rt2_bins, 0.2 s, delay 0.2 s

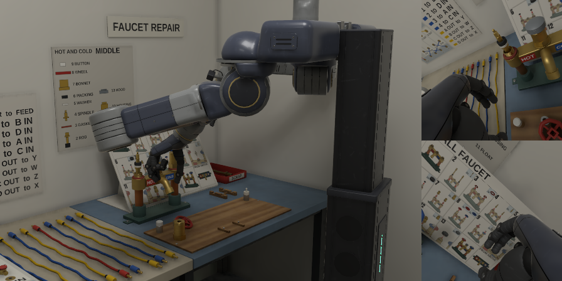R 490 -304 1092, 0 0 -100, 99 -13 0, 28, tips 15 25 124, 23 68 125, 6 68 125, -10 40 66, -21 39 59. L 410 48 989, 2 -1 -100, -98 -18 -2, 46, tips 15 -16 124, 23 -78 126, 7 -78 125, -10 -40 66, -21 -39 60. Base. Camera -394 1158 1380, 50 -84 -20, -86 -51 0

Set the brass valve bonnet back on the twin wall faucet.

0 128 128 128 128 128 128 180 128 128 128 128 128 128 128 128 128 128 128 128 128 128 128 114 133 103 128 130 129 132 128 128 128 128 128 128 128 128 128 128 128 128 128 128 128 128 128 128
